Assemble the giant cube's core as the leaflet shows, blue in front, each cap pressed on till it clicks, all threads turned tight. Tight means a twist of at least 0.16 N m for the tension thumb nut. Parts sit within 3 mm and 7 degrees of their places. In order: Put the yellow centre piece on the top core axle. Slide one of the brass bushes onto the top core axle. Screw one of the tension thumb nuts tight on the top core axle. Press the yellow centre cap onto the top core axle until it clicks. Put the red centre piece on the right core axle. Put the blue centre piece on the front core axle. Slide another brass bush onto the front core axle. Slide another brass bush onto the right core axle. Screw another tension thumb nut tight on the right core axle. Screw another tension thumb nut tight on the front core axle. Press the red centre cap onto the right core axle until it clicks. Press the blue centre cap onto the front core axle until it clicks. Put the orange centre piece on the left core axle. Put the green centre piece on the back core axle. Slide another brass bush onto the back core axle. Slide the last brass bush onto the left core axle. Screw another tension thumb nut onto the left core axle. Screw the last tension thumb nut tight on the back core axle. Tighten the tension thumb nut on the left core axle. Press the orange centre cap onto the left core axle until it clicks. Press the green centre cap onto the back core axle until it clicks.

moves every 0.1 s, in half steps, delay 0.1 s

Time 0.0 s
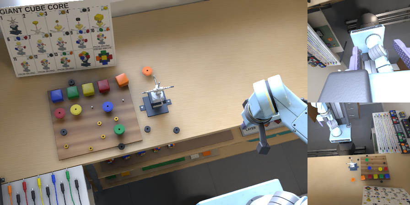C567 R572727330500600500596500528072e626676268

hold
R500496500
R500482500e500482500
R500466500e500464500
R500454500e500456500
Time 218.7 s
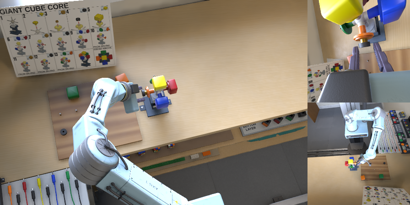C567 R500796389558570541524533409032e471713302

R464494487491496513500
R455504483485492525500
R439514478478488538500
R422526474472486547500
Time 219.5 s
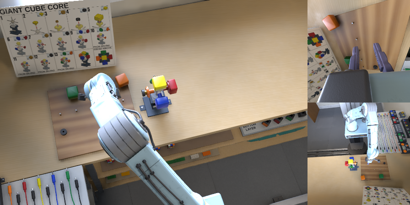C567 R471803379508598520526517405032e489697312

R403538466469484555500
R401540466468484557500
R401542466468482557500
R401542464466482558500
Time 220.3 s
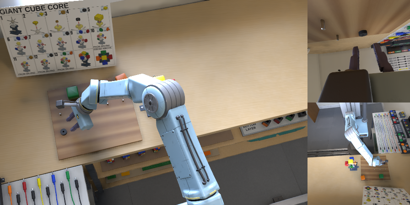C567 R430819364436570469544501410032e516725349

R458526484480490537500
R477518491487494524500
R491510496494498511500
hold
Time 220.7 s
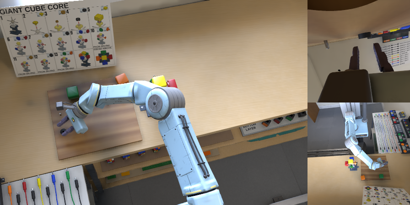C567 R422823362424550457549500413032e519747356

hold
hold
hold
R503510496
R505520497
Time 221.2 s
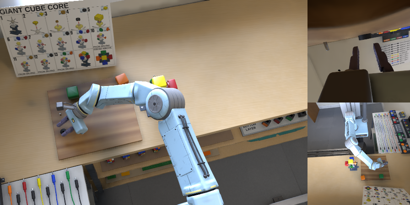C567 R422823361424549457549500413032e520749356

R505524497
R502520498500500502479
R500510498
R502504498
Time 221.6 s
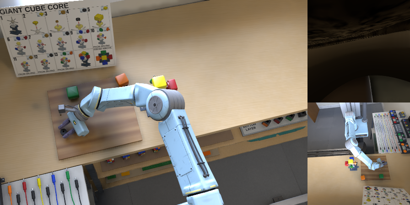C567 R422828361424548457549500413027e520752356

hold
hold
hold
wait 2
R500490500
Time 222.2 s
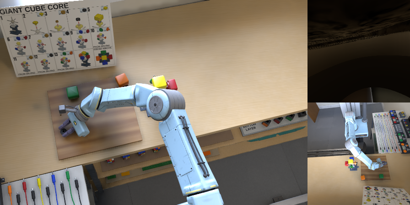C567 R423828361424548457549500413024e520753356

R502480500498500498500
R509476508494508489500
R521474516490518478500
R541468529484528468500
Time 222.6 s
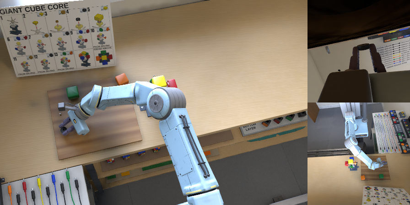C567 R424824362425551459545495411024e520749356

R559464540482534460500
R574464549478538455500
R581462553476538454500
R589462557477540453500
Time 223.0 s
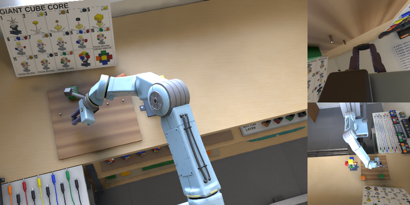C567 R438817370434568468516471406024e520729352

R591462557477540453500
R591462557477540453500
R593462557477540453500
R595462556477540451500
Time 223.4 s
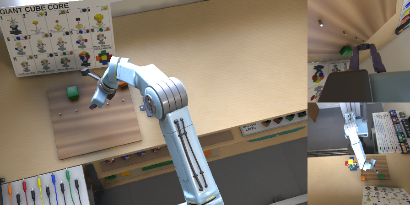C567 R457809383451583472476456413024e517715345

R595462554477538451500
R594464551477538453500
R596464552475540452500
R594464551475540452500
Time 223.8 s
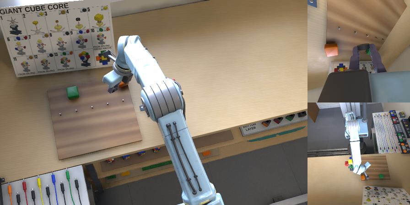C567 R478800394473591468438458434024e514713343

R596464550475538452500
R589468542478534457500
R588472540481530462500
R585482533484524468500
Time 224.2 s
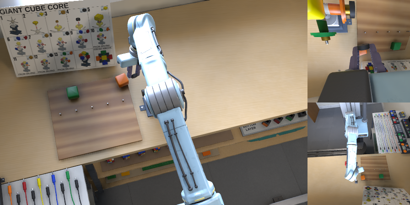C567 R498792405493590457411475461023e516723349

R581494524488518477500
R566502515493512484500
R541508508495506493500
R520508502
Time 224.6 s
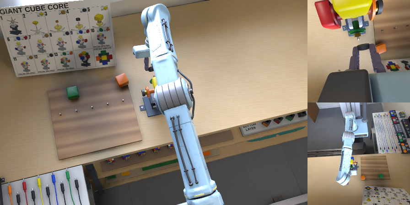C567 R514791410501587451404487475023e525735355

R510504502
hold
hold
hold
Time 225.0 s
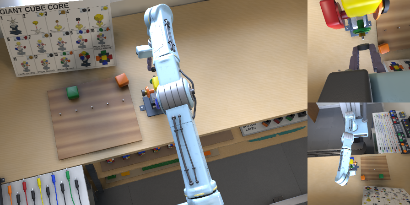C567 R515792410501587450404487475023e526735356

hold
hold
R496516497
R495530495
R497532495
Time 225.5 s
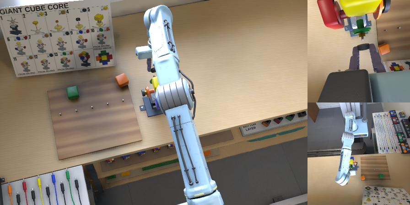C567 R515794410501587450404486475023e525735356

R499524494
R502514490
R502504488
R504498489500500498500
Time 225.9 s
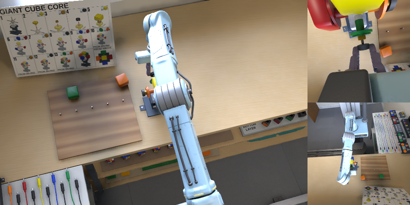C567 R515798408501587450404487474023e524735355

R503500486
R502500490
hold
hold
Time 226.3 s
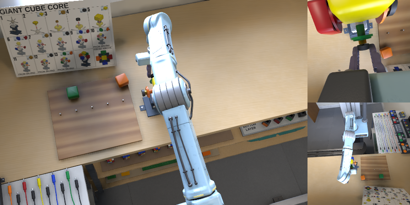C567 R515798406502587451404487475023e523731354

R503498496503500484500
R503496496508500469500
R503496496510500461500
R503494495507500465510e464502487
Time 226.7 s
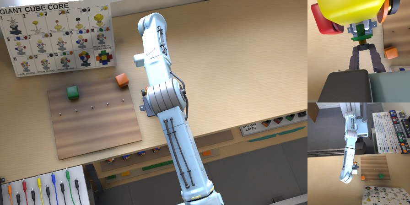C567 R515798406514588454403503475023e519731352

R506496491504500478505
R504496489
R500494492498500510500
R493488495494500521500
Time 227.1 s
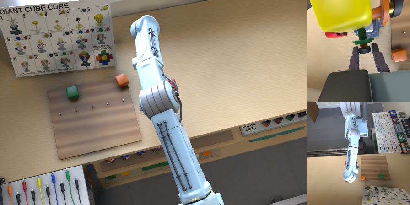C567 R516797404525586457404515475028e513729350

R498482500493500525500
R502480500493500527500
R506496501493500527500
R509522504495500524500
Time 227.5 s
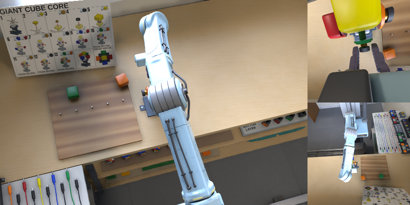C567 R516794404509587452403496474028e519726351

R505542503497500514500
R498548500
R493542496
R491528496
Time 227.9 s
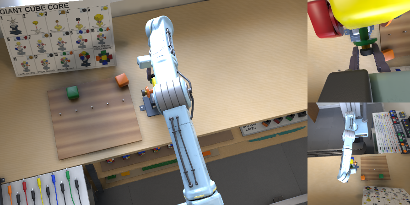C567 R516802405501587450404487474029e523730353

R490506498
R492482498
R496460499
R502450500
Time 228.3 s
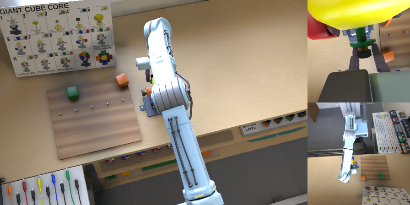C567 R515801404502587450404487475028e522729353

R502456502
R505468503
R507494504
R510518502
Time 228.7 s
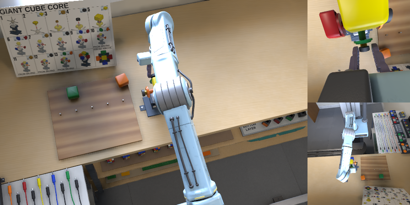C567 R516794404501587451404487474028e523726352

R504538501
R498546500
R492542498
R491530496
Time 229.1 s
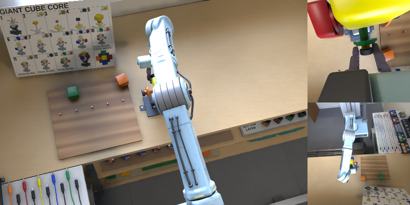C567 R516802404501587450404487475029e523730353

R491506496
R492482498
R498460502
R500450500
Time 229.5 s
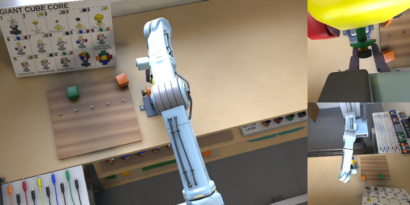C567 R515802404502587450404487475028e522731353

R504454501
R506470501
R507494504
R509518504
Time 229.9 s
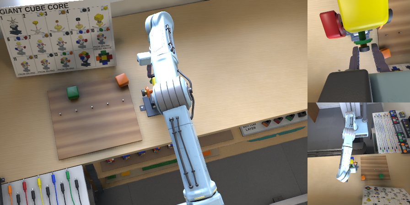C567 R516794404502587451404487474028e522726352

R504538501
R496548499
R492544498
R490530498
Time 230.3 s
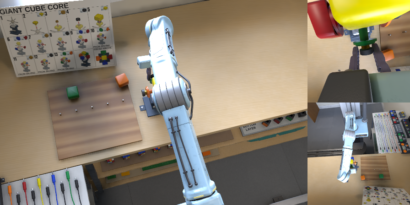C567 R516802404501587450404487475029e522730353

R491504496
R492480498e503486496
R498462500e507476495
R500452500
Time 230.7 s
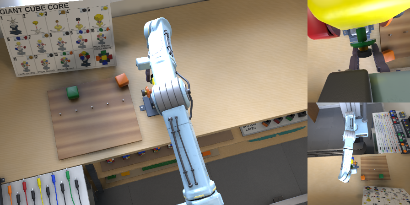C567 R515800404501587450404487475028e522729353

R504456501
R505466503
R504482503
R502494500
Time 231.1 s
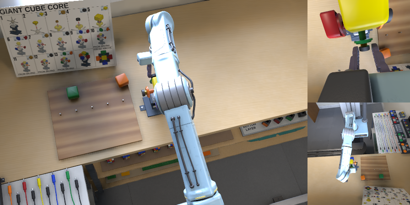C567 R516794405501587451404487474028e523726352

hold
hold
R504512501
R506526501
R502540500
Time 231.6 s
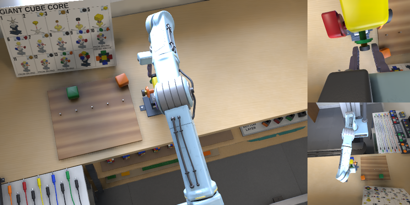C567 R517794405501587451404487474028e524726352

R498548500
R492544498
R490528498
R490504498
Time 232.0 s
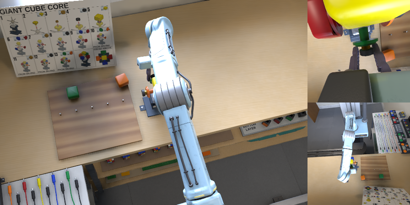C567 R516803404501587450404487475029e523731353

R492480498
R498460500
R500452500
R502456500
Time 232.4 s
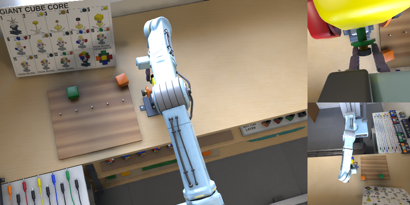C567 R515800404502587450404487475028e522729353

R506468501
R508492502
R509518504
R504538503
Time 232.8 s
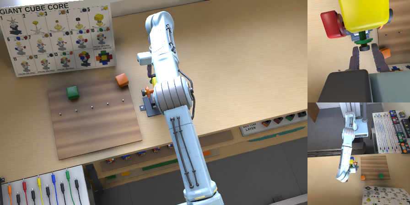C567 R517794404501587451404487474028e523726352

R498548500
R493542496
R491530496
R489506496
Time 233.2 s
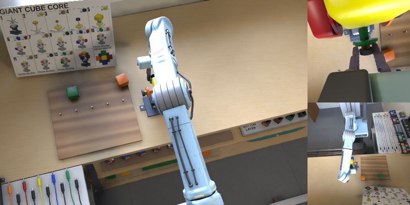C567 R516803404501587450404487475028e523731353

R492482498
R498460500
R500450502
R504454503
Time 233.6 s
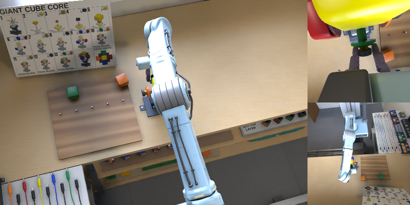C567 R515801404501587450404487475028e522729353

R505468503
R508494502
R510518502
R504538501
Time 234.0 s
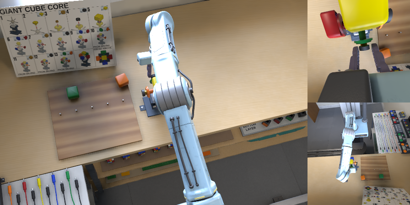C567 R517794404502587451404487474028e523726352

R496548499
R492544498
R490530498
R490504498
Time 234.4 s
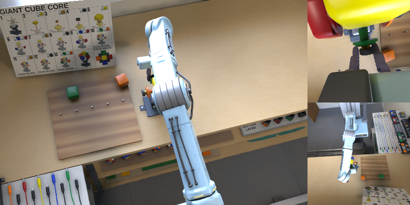C567 R516803404501587450404487475028e522731353

R493482496
R500470500
R504466501500500500483
R502474500
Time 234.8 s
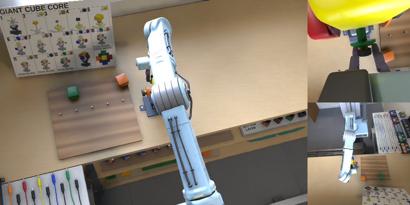C567 R515801404502587450404487474028e522729353

R498490502500500498500
R498494502503500484500
R500492502508500469500
R500492502509500463500
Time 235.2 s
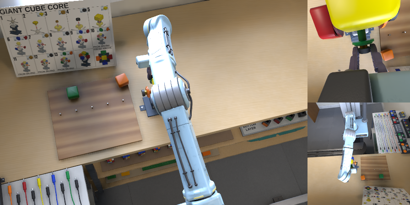C567 R516798404509587452403496474024e518728351

R500492502509500465500
R500496502506500479500
R498496502504500491500
hold
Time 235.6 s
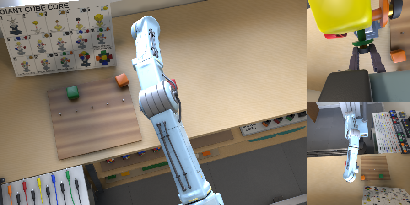C567 R516798404525586456404515475023e513729349

hold
R500496502505500483500
R500494502509500467500
R500492502510500461500e464518487
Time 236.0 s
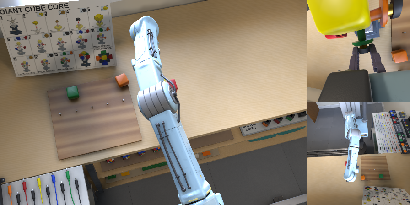C567 R516797404533585458406524475023e509731348

R500492502509498463500e467518489
R498494502507498475500
R498496502
hold
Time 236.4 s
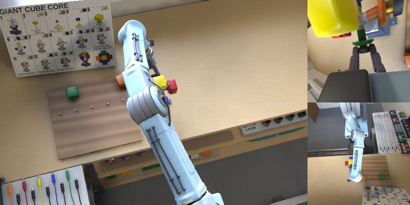C567 R516797404549579462413543477023e505733347

hold
R498496502503500496510
R498496502502500498509
hold
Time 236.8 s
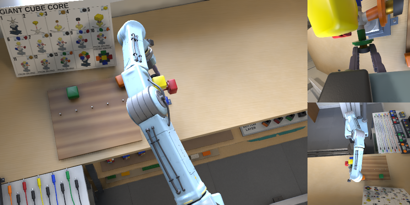C567 R516796404550578463413544477027e504733346

hold
R500498502
R496490507
R491480513
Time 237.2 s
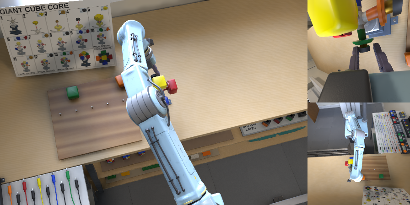C567 R516796405550579463413544477032e504733346

R484472519
R478466510496494499500
R473462493491486502500
R469466480485472505500
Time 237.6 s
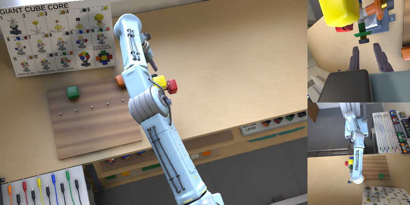C567 R513790407551578464414544475032e506736348

R467482479478454510500
R467500483471444513500
R467506483469440512500
R469510484469440512500
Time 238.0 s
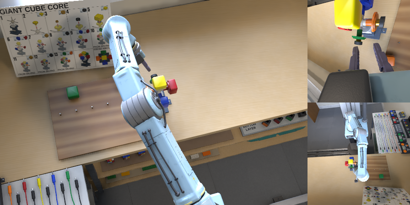C567 R506786403556577468424532443032e500730343

R469514480469438514500
R472516476469438514500
R475518473469438514500
R480520469469438512500
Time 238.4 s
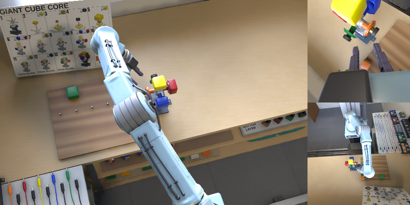C567 R499789399561576478457509410032e495724337

R487522465469440512500
R493520466471444513500
R495518473473450511500e513460486
R498512481480460508500
